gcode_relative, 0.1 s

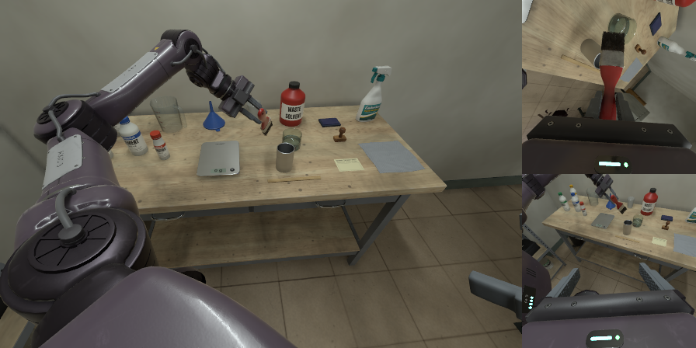R 348 -81 400, 25 76 -60, 95 -30 1, 110. L 577 441 256, 52 -52 -68, 78 -3 62, 26. Camera 117 54 601, 54 45 -71, 64 -77 0

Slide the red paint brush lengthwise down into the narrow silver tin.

T2 G91 G1 X13.6 Y-7.6 Z6.9 A-4.1 B4.0 C5.1 S0.0
